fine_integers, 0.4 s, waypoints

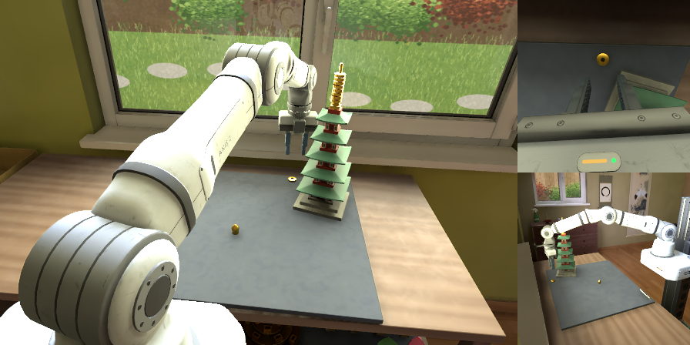R 780 -196 125, 0 0 -100, 10 -99 0, 37. Base. Camera -159 -167 600, 86 7 -51, 10 -99 2
78017,-19632,12518,-31363,-1649,68,3716,0,0,0

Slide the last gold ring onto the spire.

78342,-19412,2543,-31302,-2411,40,3716,-11,0,0
